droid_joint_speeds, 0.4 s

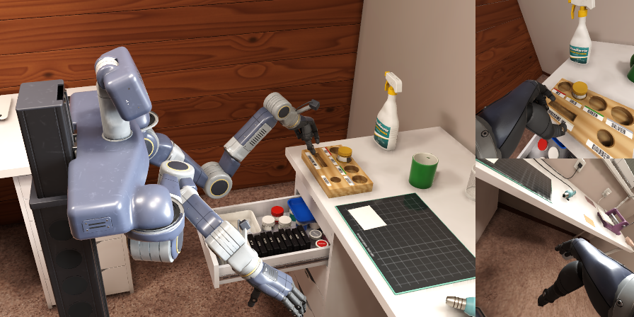R joints -70 78 100 143 -43 -71 -55, 347 -247 277, 3 1 -100, 92 -39 2, 96, tips 15 -12 123, 21 106 124, 4 106 125, -13 107 122, -28 104 102. L joints 10 53 -1 79 -11 -89 52, 663 316 352, 36 -25 -90, -56 -83 1, 36, tips 15 -12 124, 15 -82 125, 6 -43 74, -10 -41 66, -22 -40 59. Torso joints 381. Base. Camera 36 -1090 1254, 21 82 -53, 97 -25 0

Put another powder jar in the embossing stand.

[0.00, 0.00, 0.00, 0.00, 0.00, 0.00, 0.00, 0.00, 0.000, 0.000, 0.000, 0.000, 0.000, 0.000, 0.000, 0.000, 0.000, 0.000, 0.000, 0.000, 0.000, 0.000, 0.000, -0.07, -0.92, 0.06, 0.98, -0.28, 0.15, 0.47, 0.62, 0.000, 0.000, 0.000, 0.000, 0.000, 0.000, 0.000, 0.000, 0.000, 0.000, 0.000, 0.000, 0.000, 0.000, 0.000, 0.000, 0.000, 0.000, 0.000]
